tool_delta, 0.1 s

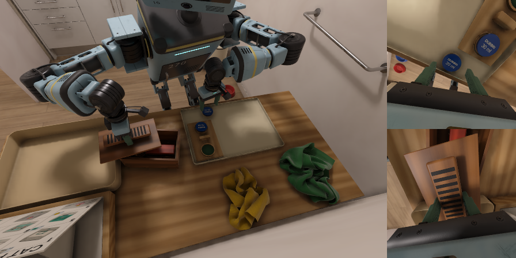R -221 578 336, 1 100 -2, 33 -2 -94, 50. L 100 650 555, 1 100 0, -88 1 -48, 70. Base. Camera 1519, 3 84 54, 100 -4 0

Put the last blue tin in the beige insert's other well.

R500500499500500500490 L500500508 B500500500
